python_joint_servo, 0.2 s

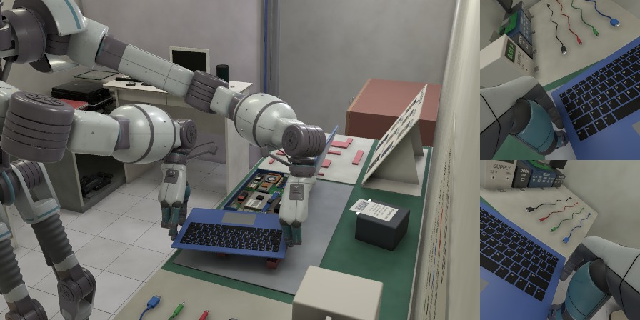R joints 95 1 -111 96 -111 106 -15, 540 128 65, 0 1 -100, 39 -92 -1, 31, tips 20 22 153, 22 92 155, 8 54 93. L joints 73 34 -60 64 77 -72 -45, 822 249 70, -8 23 -97, -40 88 25, 0, tips 21 -45 153, 24 -72 155, 8 -55 93. Torso joints 539. Base. Camera 1300 -664 754, -52 75 -41, 82 57 -1
right.servo_j([1.652, 0.023, -1.935, 1.674, -1.934, 1.845, -0.256])
right.gripper.move(0.031)
right.move_thumb(0.020, 0.022, 0.153)
right.move_index(0.022, 0.092, 0.155)
right.move_middle(0.008, 0.054, 0.093)
left.servo_j([1.277, 0.591, -1.041, 1.111, 1.353, -1.257, -0.794])
left.gripper.move(0.000)
left.move_thumb(0.021, -0.045, 0.153)
left.move_index(0.024, -0.072, 0.155)
left.move_middle(0.008, -0.055, 0.093)
torso.move(0.539)
base.move(0.000, 0.000, 0.000)

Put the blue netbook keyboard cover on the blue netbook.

right.servo_j([1.682, 0.062, -1.976, 1.802, -1.987, 1.817, -0.296])
right.gripper.move(0.030)
right.move_thumb(0.027, 0.022, 0.153)
right.move_index(0.022, 0.091, 0.154)
right.move_middle(0.009, 0.054, 0.093)
left.servo_j([1.202, 0.714, -1.020, 1.324, 1.323, -1.234, -0.584])
left.move_thumb(0.023, -0.045, 0.152)
left.move_index(0.025, -0.069, 0.154)
